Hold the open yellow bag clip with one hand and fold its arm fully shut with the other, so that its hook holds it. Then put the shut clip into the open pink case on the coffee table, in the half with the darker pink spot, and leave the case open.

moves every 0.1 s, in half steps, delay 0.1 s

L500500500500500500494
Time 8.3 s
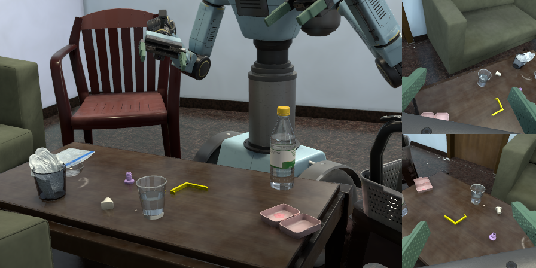C518 R475559602509538408406472479110e495579710 L547526528424548456455509589110e631559568

L494502500500500497500
L486502504498502490489
L470508511496504480500
L453520520495506469493
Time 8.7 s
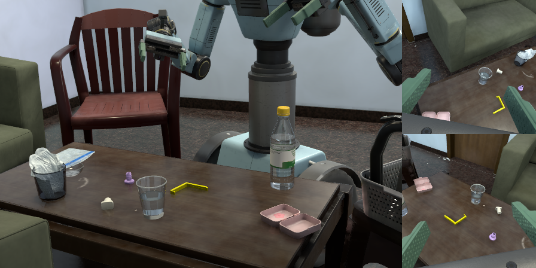C518 R475559602509538408406472479110e495579710 L545527528426552457456512589098e631557566

L442534524493508462500e478430425
L439546524493510459500e451444431
L437556524496512459494e428464443
L435568526496514459500e412486458
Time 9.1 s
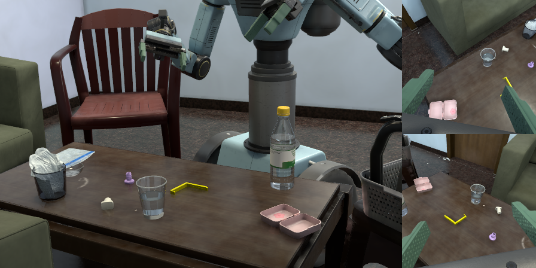C518 R475559602509538408406472479110e495579710 L532535534441569458468528591085e625544551

L434578527499514459494e406498471
L435584529500516460500e413494478
L438588528500518460494e422484480
L444594525502518462500e424486487
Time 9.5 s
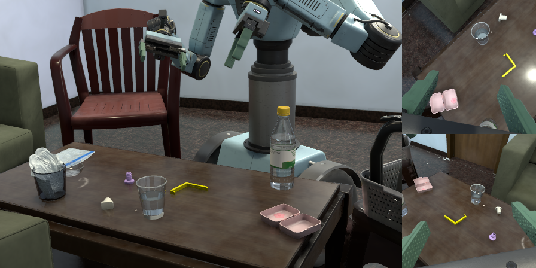C518 R475559602509538408406472479110e495579710 L518552539460584462488536592073e606541544

L446596525505518464494e426496497
L449598525507518464500e425498501
L453598523507518464494e424502508
L456600520507518464500
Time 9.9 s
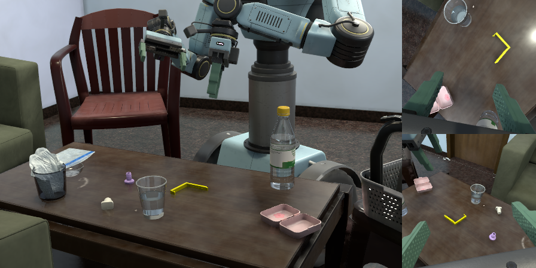C518 R475560602509539408406472479110e495579710 L506573544481593469511534594061e589540542

L462600520509520465493
L466602518510520467500
L470602516513520466494
L474602515515520465500
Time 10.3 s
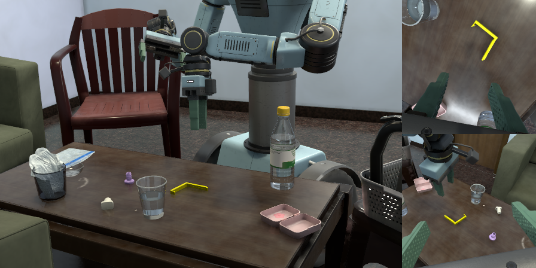C518 R475559602509539408406472479110e495579710 L498596548503597477533521592048e572543548

L482600511515520468494
L489592506514516475500
L497578503509510484494
L500554500505506491500
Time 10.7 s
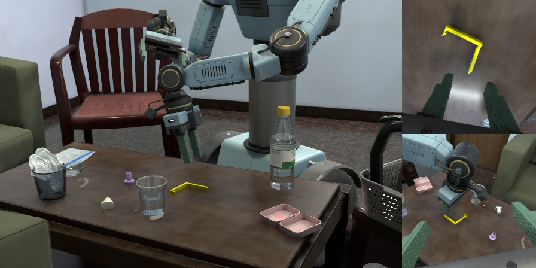C518 R475560602509539408406472479110e495579710 L495617551523596485547502588036e557546558

L501530498
L501512498
hold
hold
